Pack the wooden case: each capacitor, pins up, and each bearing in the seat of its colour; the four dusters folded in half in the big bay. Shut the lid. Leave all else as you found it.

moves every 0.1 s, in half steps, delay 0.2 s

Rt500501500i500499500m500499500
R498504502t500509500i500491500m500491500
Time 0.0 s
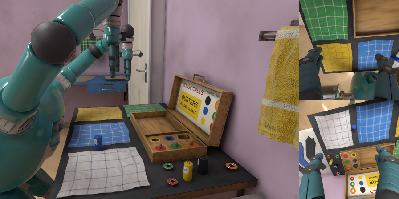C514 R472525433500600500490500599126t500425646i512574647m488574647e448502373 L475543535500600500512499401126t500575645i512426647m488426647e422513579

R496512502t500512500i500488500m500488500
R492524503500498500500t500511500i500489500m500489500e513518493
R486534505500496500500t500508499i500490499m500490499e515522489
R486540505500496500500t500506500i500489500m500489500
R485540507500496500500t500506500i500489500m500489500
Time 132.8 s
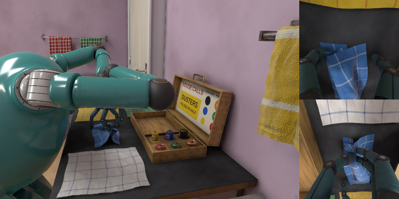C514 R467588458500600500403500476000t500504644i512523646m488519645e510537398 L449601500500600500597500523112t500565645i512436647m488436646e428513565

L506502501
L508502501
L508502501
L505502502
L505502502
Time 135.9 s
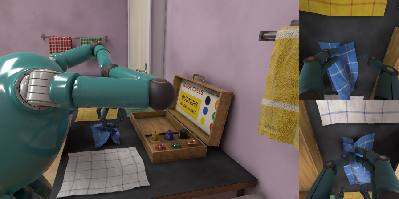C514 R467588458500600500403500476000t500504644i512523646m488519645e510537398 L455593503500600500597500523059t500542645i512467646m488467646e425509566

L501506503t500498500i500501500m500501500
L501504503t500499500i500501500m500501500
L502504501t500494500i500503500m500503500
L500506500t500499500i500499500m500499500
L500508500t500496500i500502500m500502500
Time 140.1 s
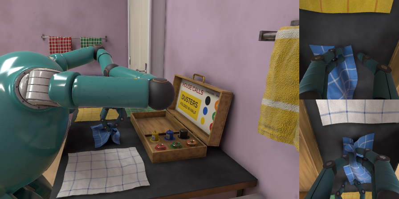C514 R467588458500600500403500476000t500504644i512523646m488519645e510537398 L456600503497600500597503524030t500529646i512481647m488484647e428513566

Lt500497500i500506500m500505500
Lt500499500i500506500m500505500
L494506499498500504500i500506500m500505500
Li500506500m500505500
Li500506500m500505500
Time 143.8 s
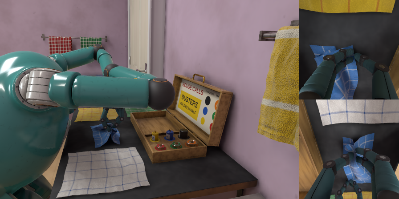C514 R467588458500600500403500476000t500504644i512523646m488519645e510537398 L456601503496600499597504524000t500520644i512503645m488504645e428514566

hold
hold
Lt500498500
hold
Li500501500
Lt500498500
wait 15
L494502499t500499500i500497501m500497501
L492500499500500500500t500503500i500485502m500485502
L490498498501500498500t500508501i500477502m500472503
L492496499t500510501i500475501m500478501
L496496500501500498500t500507501i500476500m500479500
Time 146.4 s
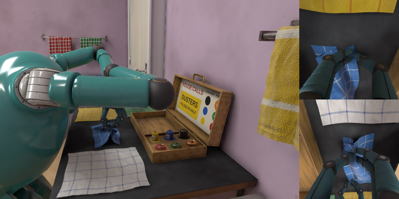C514 R467588458500600500403500476000t500504644i512523646m488519645e510537398 L455600503497600499597503524013t500523645i512493646m488492646e428513566

Li500485500
Li500492500
hold
hold
hold
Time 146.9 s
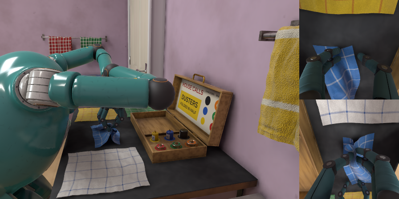C514 R467588458500600500403500476000t500504644i512523646m488519645e510537398 L454600503498600500597502524042t500530646i512471646m488471646e427513566

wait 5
L500502500
L500504500
L500504500
L500504500
hold
L500504500
hold
Lm500500501
L498504499t500496500i500504501m500503501
L496504498t500488500i500511500m500511500
L496504498t500488500i500512500m500512500
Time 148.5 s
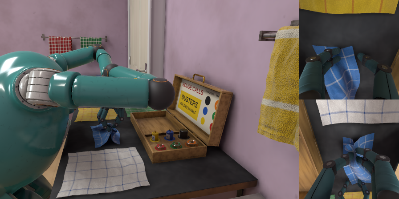C514 R467588458500600500403500476000t500504644i512523646m488519645e510537398 L454600503498600500597502523041t500529646i512472646m488472647e427513566

L496504498t500489500i500512500m500512500
L494504499t500492497i500506498m500506498
L492504499t500480492i500513495m500513495
L492504499t500475488i500518493m500518493
L494502499t500483492i500513495m500513495
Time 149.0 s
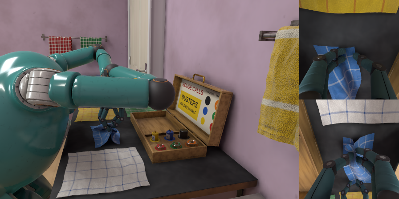C514 R467588458500600500403500476000t500504644i512523646m488519645e510537398 L453601503498600500597502524009t500512643i512487645m488486645e427514566

L494500499t500494498i500506498m500506498
L495500498t500500502i500501501m500501501
L495500498t500503503i500499502m500499502
L494500499t500504503i500498502m500498502
L494500499
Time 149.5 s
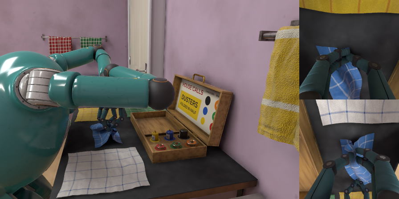C514 R467588458500600500403500476000t500504644i512523646m488519645e510537398 L451601502498600500597502523000t500502641i512494644m488494644e427514567

Lt500504502i500498501m500498501e501492498
Lt500511503i500493502m500493502
Li500492503m500491503
Lt500507502i500494502m500494502
Lt500504502i500495502m500495502
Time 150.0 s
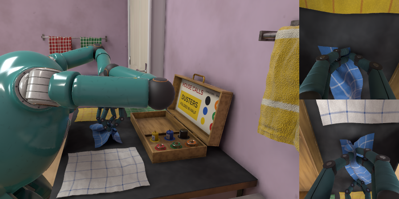C514 R467588458500600500403500476000t500504644i512523646m488519645e510536398 L450601502498600500597502523005t500512644i512490645m488489645e427513566

Lt500503501i500495501m500495501
L500500500t500503501i500495501
Li500495501m500495501
Li500496501
Lt500502501m500498501
Li500498501
